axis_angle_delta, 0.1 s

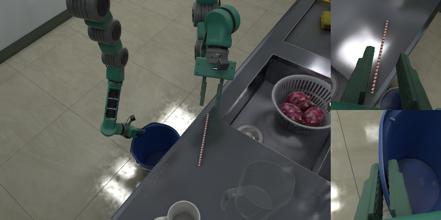R 95 -147 232, -2 75 -66, 86 35 37, 10. L 520 -14 924, 58 -40 -71, -57 -82 0, 32. Camera 931 -283 1575, -56 18 -81, 37 93 -5

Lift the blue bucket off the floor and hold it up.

right position: 0.2 -0.1 0.1; rotation: 0.25 -0.96 -0.09 1.0; gripper: 0.0
left position: 0.0 0.0 0.0
